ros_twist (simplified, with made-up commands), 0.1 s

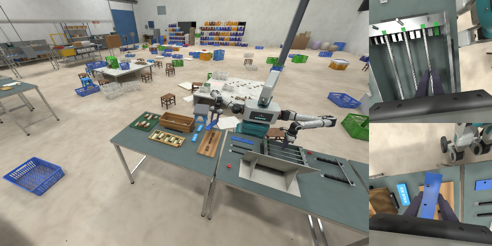R 236 -450 123, 14 -6 -99, 38 93 0, 49. L 339 224 42, 0 0 -100, -100 9 0, 11. Base. Camera 1478 -373 1007, -76 -25 -59, -31 95 -1

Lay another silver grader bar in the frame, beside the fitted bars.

right_twist: {linear: {x: 0.000, y: 0.000, z: 0.000}, angular: {x: 0.00, y: 0.00, z: 0.00}}
right_gripper: {position: 0.038}
left_twist: {linear: {x: 0.005, y: 0.008, z: -0.005}, angular: {x: 0.00, y: 0.00, z: 0.00}}
left_gripper: {position: 0.026}
cmd_vel: {linear: {x: 0.000, y: 0.000}, angular: {z: 0.00}}
